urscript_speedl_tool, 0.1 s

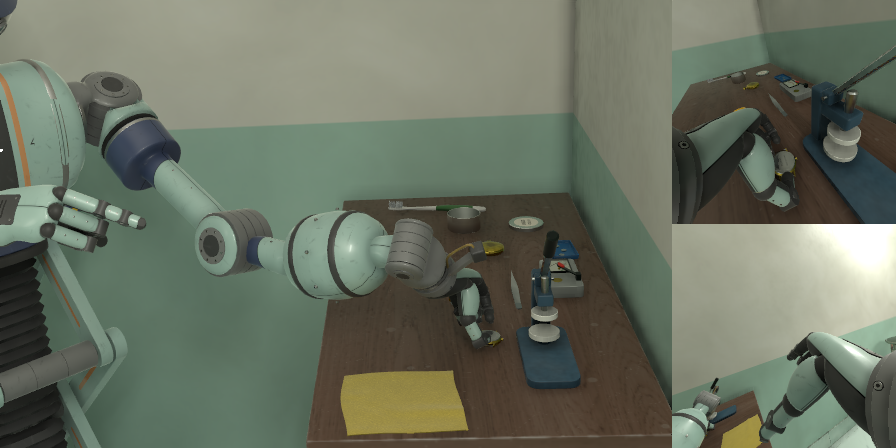R -266 387 1047, 80 51 33, 56 -41 -72, 72, tips 15 -12 123, 15 106 124, 6 43 74, -10 40 66. L 180 671 1303, 40 91 -8, -23 1 -97, 30, tips 16 -15 107, 16 -78 107, 6 -43 74, -10 -40 66. Camera 680, -2 35 94, 100 6 0

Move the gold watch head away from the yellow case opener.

speedl(in_tool([0.000, 0.000, 0.000, 0.00, 0.00, 0.00]), a=5) # right
rq_move(65) # right
set_thumb([0.000, 0.000, 0.000]) # right
set_index([0.000, 0.000, 0.000]) # right
set_middle([0.000, 0.000, 0.000]) # right
set_ring([0.000, 0.000, 0.000]) # right
speedl(in_tool([-0.009, 0.010, 0.020, 0.00, 0.00, 0.00]), a=5) # left
rq_move(174) # left
set_thumb([0.000, 0.000, 0.000]) # left
set_index([0.000, 0.000, 0.000]) # left
set_middle([0.000, 0.000, 0.000]) # left
set_ring([0.000, 0.000, 0.000]) # left
